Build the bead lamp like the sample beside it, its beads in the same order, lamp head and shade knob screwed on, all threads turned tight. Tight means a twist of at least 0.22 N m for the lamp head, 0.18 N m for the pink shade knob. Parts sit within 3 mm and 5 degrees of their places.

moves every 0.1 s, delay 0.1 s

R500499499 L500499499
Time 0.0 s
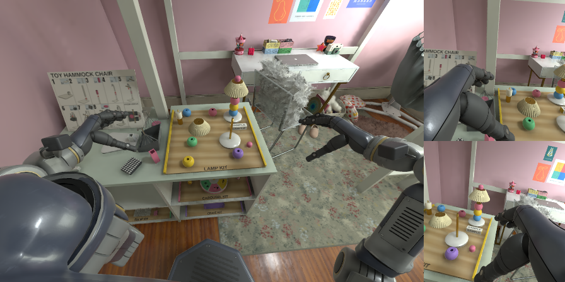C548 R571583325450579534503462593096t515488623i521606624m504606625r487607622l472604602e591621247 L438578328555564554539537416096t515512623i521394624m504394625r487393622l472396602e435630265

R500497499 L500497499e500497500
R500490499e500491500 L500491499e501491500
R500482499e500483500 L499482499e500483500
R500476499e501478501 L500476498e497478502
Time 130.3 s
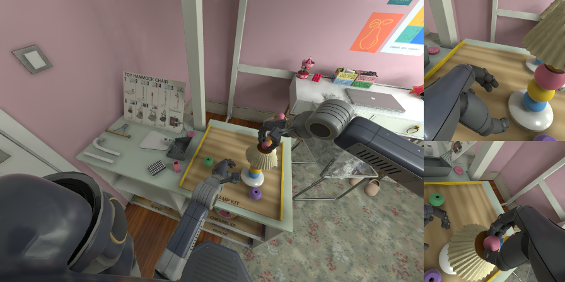C548 R551604338500600500474500597021t515528624i524564625m507565625r490541558l479540552e623561266 L527646333564574521521509403058t515490624i523417626m506417625r490460566l479461559e469626228

R502502501500551500500
R502502501500554500500e459488546
R502501501500547500500t501508498i499496499m500496498
R502501500500526500500t500502500i500499500m500499500r501500500
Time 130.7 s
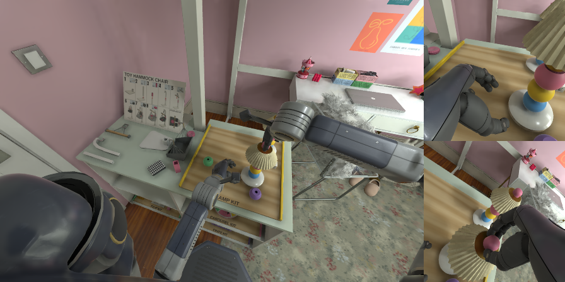C548 R551604338500600500549500587021t515528624i524564625m507565625r490542556l478541551e612557281 L527646333564574521521509403058t515490624i523417626m506417625r490460566l479461559e469626227

R502502500499501500500t500499500i500501500m500501500
R502502500499474500500t500498500i500503500m500502500e514496488
R502502500499455500500t500497500i500504500m500504500
R502502500499448500500t500495500i500506500m500506500r499499501l500500501e528502468
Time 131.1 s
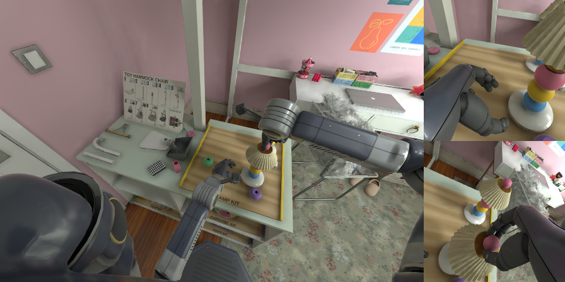C548 R551604338500600500553500585025t515526625i524565625m507566626r491542556l478541551e611557282 L527647333564574521521509403058t515490624i523417626m506417625r490460566l479461559e470626227

R501502501500448501500t500496500i500505500r499500503l500500503e524501468
R500501502501452501500r500499504l500499503e518502475
R501501502500456501500r500499507l501498505
R501501502500458501500l501498504
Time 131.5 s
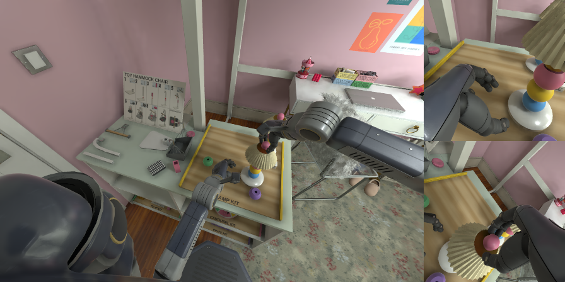C548 R551604338501600500480501598035t515522624i524571625m507572626r490542559l478541554e623559267 L527647333564574521521509403058t515490624i523417626m506417625r490460566l479461559e469626228

R502501502500459501500r500499505l500500503
R503501501500458501500t500504500i500496500m500496500l500500503
R502501501500455501500t500512500i500489500m500488500
R501502502501452500500t500505499i499498499m500497499e484507524
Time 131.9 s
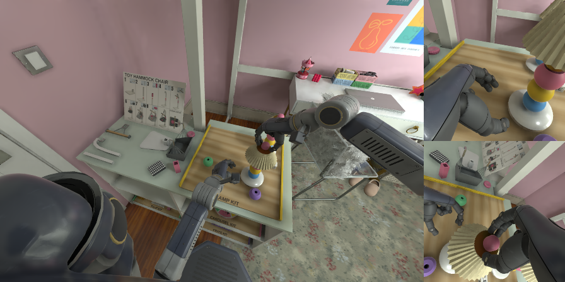C548 R551604338500600499426501567034t515522624i524571626m507572626r490540565l478540558e623568265 L527647333564574521521509403058t515490624i523417626m506417625r490460566l479461559e469626227

R501502502501450500500t500503500i500496500m500496500
R501501501500448500500t500503499i500498500m500497499
R501501501500463500500t500507499i500494500m499494499r500501499l500500499
Rt500512497i499493498m499493497r500500497l501500497
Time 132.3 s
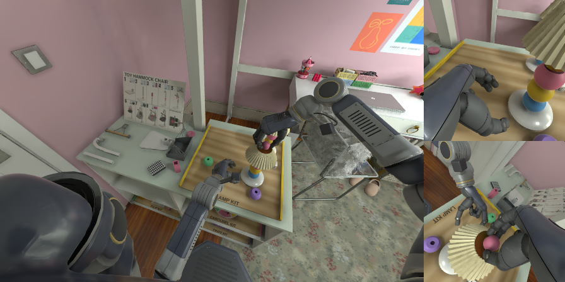C548 R551604338500600500400500497024t516527625i524565626m507566626r490540566l479539560e614570278 L527646333564574521521509403058t515490624i523417626m506417625r490460566l479461559e469626227

R502502501500514499500t500514496e509496491
R502502501500538499500t500514496m500495498r500500497
R502501501500548500500r500500497l501500498e524495471
R502501501501549501500m500494498r500500497l500500498
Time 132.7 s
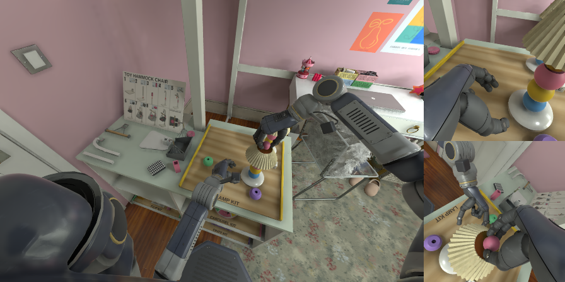C548 R551603338501600499401501512021t515528624i524563625m506564625r490540563l479539557e616570275 L527646333564574521521509403058t515490624i523417626m506417625r490460566l479461559e469626227

R502502501501548500500t501512497m500493498r500500497l500500498e516479479
R502501502500545500500r500500497l500500498
R502501501500542501500e502479498
R502501501500542501500r500501498l500501498
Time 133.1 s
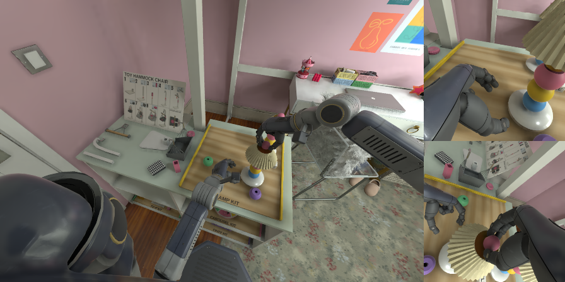C548 R551603338501600500434501575021t515528624i524564625m506565626r491540559l479539554e624563265 L527646333564574521521509403058t515490624i523417626m506417625r490460566l479461559e469626228

R502502501500542501500
R502502501500543500500
R502501501499547500500r499501499l500501499e473479537
R502502501499551500500
